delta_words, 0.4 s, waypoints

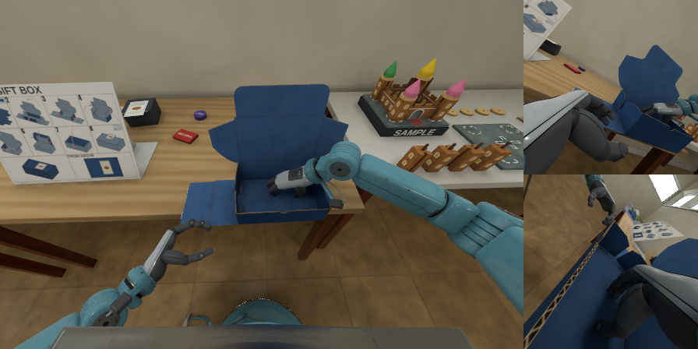R 75 482 306, 0 98 18, -99 -2 14, 52, tips 14 13 124, 21 80 125, 4 81 125. L -141 459 155, 94 24 26, 25 5 -97, 47, tips 15 -16 124, 21 -78 125, 4 -78 125. Base. Head 0 52. Camera 1300, 0 78 62, 100 0 0

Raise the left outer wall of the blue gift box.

R right 4 down 16 tipnear 1 open 1t501501501i501500501m500500500 L right 4 down 21 near 14 ccw 4 tipright 10 close 1t500500500i500500500m500500500 B500500500
